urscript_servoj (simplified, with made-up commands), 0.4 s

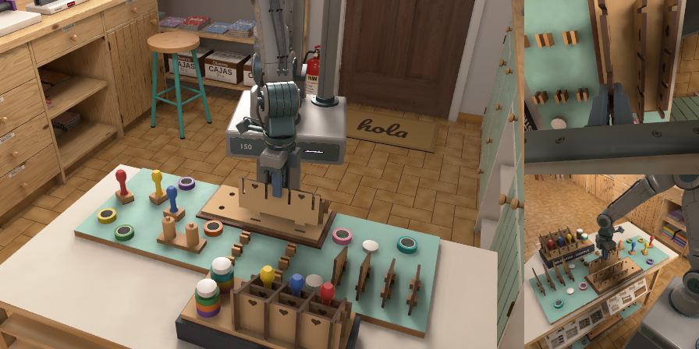R joints 7 23 18 115 -11 43 -59, 499 65 937, 0 0 -100, -97 23 0, 5. Torso joints 506. Base. Camera 1424 162 1592, -83 -12 -55, -14 99 0
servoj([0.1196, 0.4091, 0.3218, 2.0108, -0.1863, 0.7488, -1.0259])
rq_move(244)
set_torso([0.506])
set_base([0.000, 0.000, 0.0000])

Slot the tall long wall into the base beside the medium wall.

servoj([0.1105, 0.4378, 0.3120, 2.0235, -0.2016, 0.7085, -1.0126])
rq_move(254)
set_base([0.000, 0.000, 0.0002])
